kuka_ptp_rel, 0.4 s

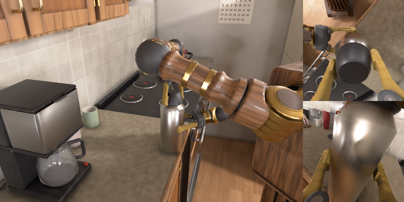R joints 55 7 96 74 -4 -7 58, 497 211 130, 28 96 -9, 96 -28 0, 99. L joints 117 41 64 96 108 80 -118, 501 227 248, 1 0 -100, -23 97 0, 78. Torso joints 570. Camera -250 701 657, 81 -40 -43, -45 -89 -1

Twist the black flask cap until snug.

R: PTP_REL {A1 0.03, A2 0.00, A3 -0.03, A4 -0.01, A5 0.26, A6 0.00, A7 -0.23}
R: GRIP(89.2)
L: PTP_REL {A1 -1.15, A2 0.53, A3 1.72, A4 0.28, A5 -1.19, A6 0.81, A7 -20.41}
L: GRIP(68.2)
